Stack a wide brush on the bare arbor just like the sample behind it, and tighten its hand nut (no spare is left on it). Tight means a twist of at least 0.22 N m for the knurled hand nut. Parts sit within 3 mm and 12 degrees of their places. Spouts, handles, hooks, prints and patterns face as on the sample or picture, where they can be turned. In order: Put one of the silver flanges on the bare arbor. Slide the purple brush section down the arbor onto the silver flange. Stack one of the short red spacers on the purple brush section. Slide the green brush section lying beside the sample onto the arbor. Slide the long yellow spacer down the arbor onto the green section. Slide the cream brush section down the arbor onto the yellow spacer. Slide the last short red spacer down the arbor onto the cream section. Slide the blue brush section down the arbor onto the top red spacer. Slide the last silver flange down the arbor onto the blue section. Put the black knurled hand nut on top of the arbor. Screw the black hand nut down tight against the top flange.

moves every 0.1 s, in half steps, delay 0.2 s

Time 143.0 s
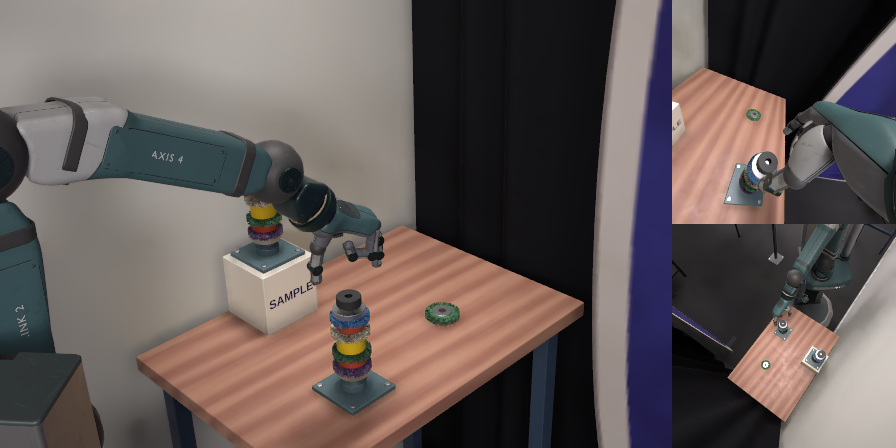C527 R495656528492597522593499538051t514501624i516592625m507544571e410577448

R499472502493492497500
R499488502493492497500m500500501
hold
hold
R500500500500500500500
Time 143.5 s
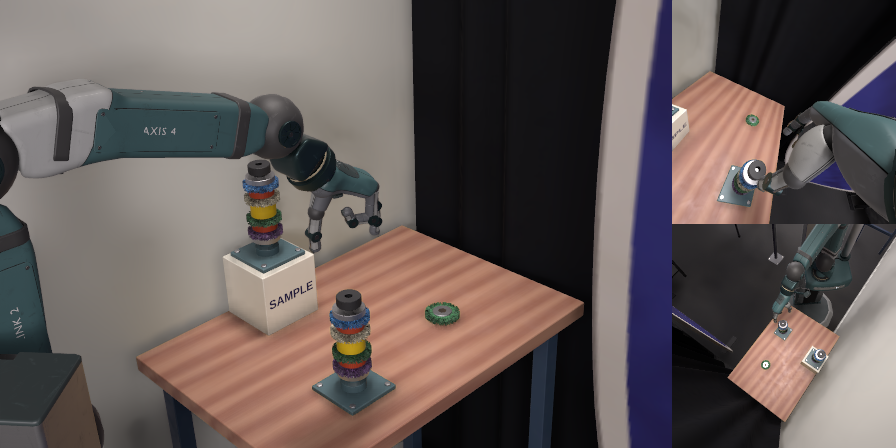C527 R496645528492598516589500545051t515502624i515592626m507544574e409577447

hold
hold
hold
hold
hold
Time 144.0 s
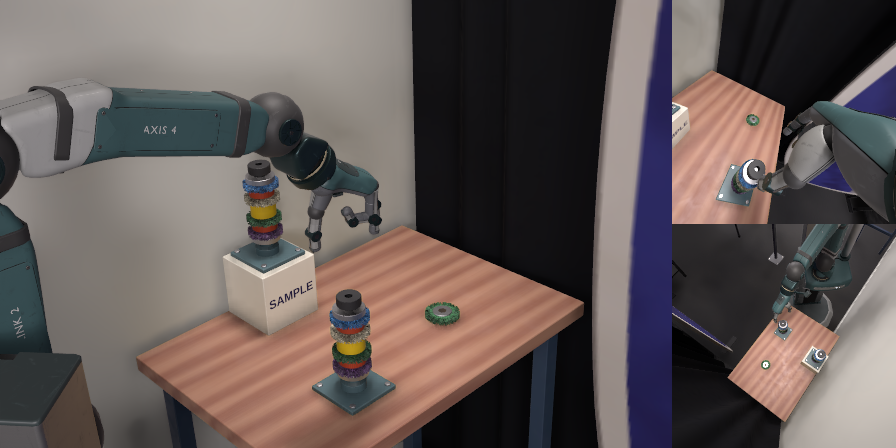C527 R495645528492598515589500546051t515501624i515592626m507544574e409577447

hold
hold
hold
hold
hold
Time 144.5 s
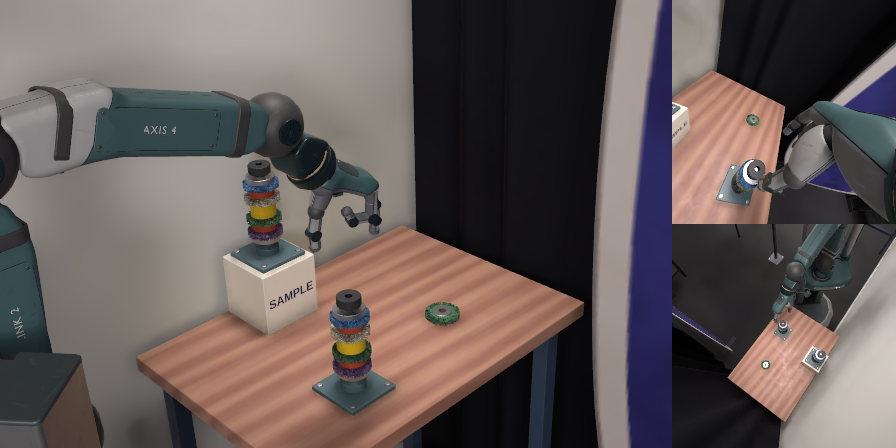C527 R495645528492598515589500546051t515501624i515592626m507544574e409577447

done
